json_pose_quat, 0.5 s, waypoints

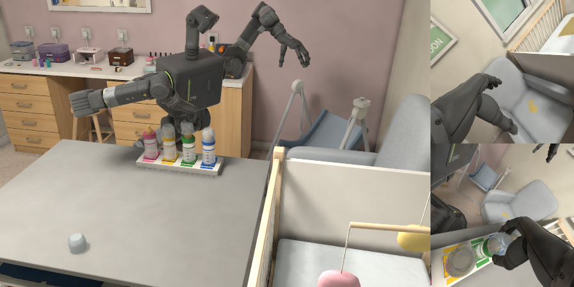R 321 -232 179, 0 0 -100, 17 99 0, 46, tips 15 16 124, 24 77 125, 6 77 125, -10 43 56, -22 41 51. L 400 288 346, 17 4 -98, -96 -20 -17, 96, tips 15 12 123, 21 -106 124, 4 -106 125, -13 -107 122, -28 -104 102. Base. Camera 1468 -1010 848, -69 55 -47, 63 77 -2
{"right": {"position": [0.321, -0.232, 0.179], "rotation": [0.002, 0.086, 0.996, -0.002], "gripper": 0.046, "thumb": [0.015, 0.016, 0.124], "index": [0.024, 0.077, 0.125], "middle": [0.006, 0.077, 0.125], "ring": [-0.010, 0.043, 0.056], "little": [-0.022, 0.041, 0.051]}, "left": {"position": [0.400, 0.288, 0.346], "rotation": [0.068, -0.774, 0.627, -0.055], "gripper": 0.096, "thumb": [0.015, 0.012, 0.123], "index": [0.021, -0.106, 0.124], "middle": [0.004, -0.106, 0.125], "ring": [-0.013, -0.107, 0.122], "little": [-0.028, -0.104, 0.102]}, "base": [0.000, 0.000, 0.000]}

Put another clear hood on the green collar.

{"right": {"position": [0.322, -0.231, 0.170], "rotation": [0.002, 0.082, 0.997, 0.001], "gripper": 0.031, "thumb": [0.017, 0.042, 0.118], "index": [0.023, 0.063, 0.122], "middle": [0.006, 0.064, 0.121], "ring": [-0.010, 0.042, 0.056], "little": [-0.021, 0.041, 0.051]}, "left": {"position": [0.400, 0.287, 0.346]}}
